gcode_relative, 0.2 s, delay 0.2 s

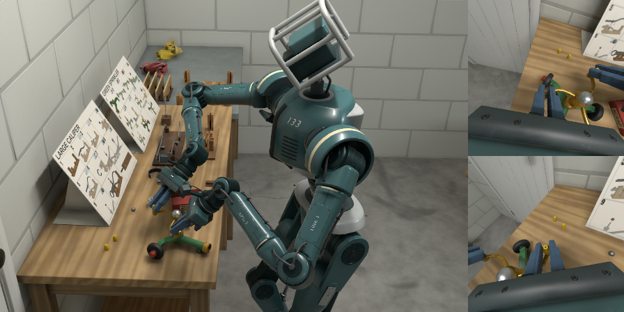R 513 -77 120, 73 27 -63, 36 -93 1, 14. L 477 61 126, 67 -25 -70, -34 -94 0, 7. Base. Camera 702 1311 1111, -26 -82 -51, -95 30 1

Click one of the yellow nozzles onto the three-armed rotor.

T1 G91 G1 X0.1 Y0.1 Z3.8 A0.0 B0.0 C0.0 S7.4
T2 G91 G1 X0.0 Y0.0 Z0.0 A0.0 B0.0 C0.0 S0.4
